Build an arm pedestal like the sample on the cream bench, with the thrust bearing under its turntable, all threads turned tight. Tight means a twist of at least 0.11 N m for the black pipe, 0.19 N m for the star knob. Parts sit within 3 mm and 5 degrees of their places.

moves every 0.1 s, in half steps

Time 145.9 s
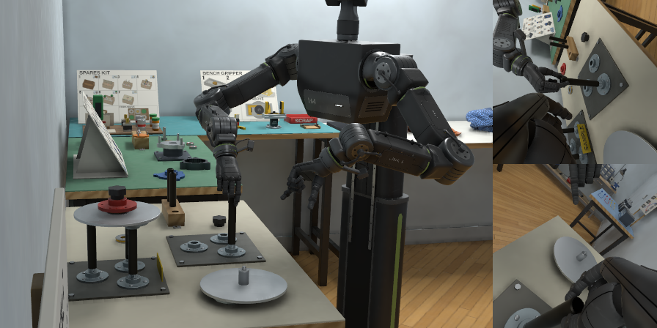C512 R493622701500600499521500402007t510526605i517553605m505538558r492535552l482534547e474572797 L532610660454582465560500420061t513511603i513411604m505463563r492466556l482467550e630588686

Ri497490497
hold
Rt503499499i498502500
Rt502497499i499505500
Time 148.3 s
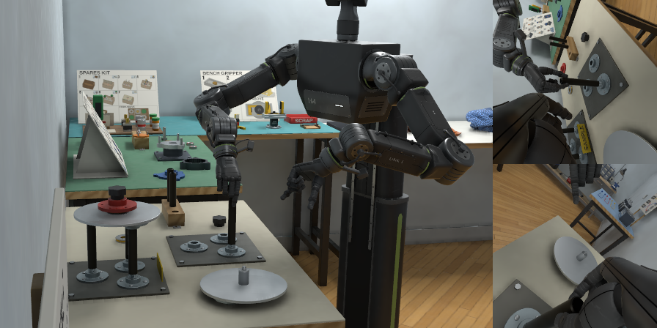C512 R493622701500600499521500402010t517524605i513555605m505538558r492535552l482534547e474572798 L532610660454582465560500420061t513511603i513411604m505463563r492466556l482467550e630588686

Rt496497500i503503500
Rt490500500i509500500
Rt486504500i513496500
Rt488506500i512494500
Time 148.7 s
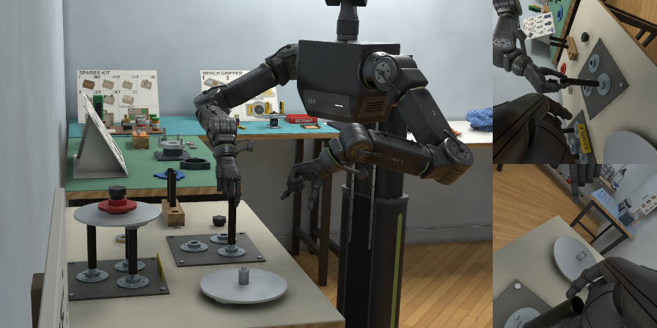C512 R493622701500600499521500402011t507523605i521556605m505538558r492535552l482534547e474572798 L532610660454582465560500420061t513511603i513411604m505463563r492466556l482467550e630588686

Rt495508500i505493500
Rt503510499i498491498
Rt508511498i493489497
Rt510508499
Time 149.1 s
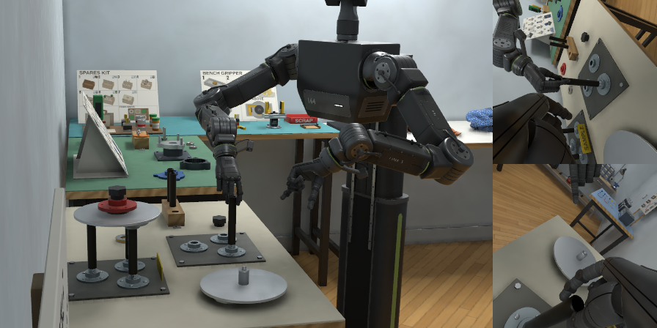C512 R493622702500600499521500402001t502530605i525548605m505538558r492535552l482534547e474572798 L532610661454582465560500420061t513511603i513411604m505463563r492466556l482467550e630588686

Ri495494498
Rt510507499
Ri495494497
Rt510509497i495493497
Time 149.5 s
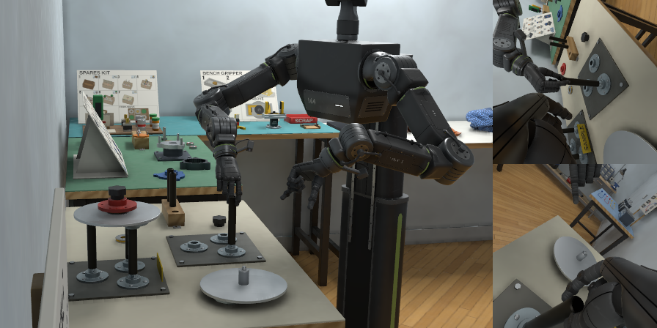C512 R493622702500600499521500402004t505527606i522550605m505538558r492535552l482534547e474572798 L532610660454582465560500420061t513511603i513411604m505463563r492466556l482467550e630588686

Rt510510497i494493497
Rt510511497i495492497
Rt509512497i496491497
hold
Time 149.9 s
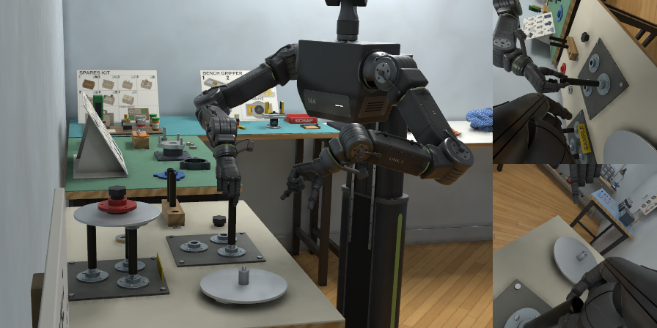C512 R493622701500600499521500402008t512525606i515553605m505538558r492535552l482534547e474572798 L532610660454582465560500420061t513511603i513411604m505463563r492466556l482467550e630588686

Rt504502499i498500500
Rt503499499i498503500
Rt502497499i498504500
Rt499497500i501503500
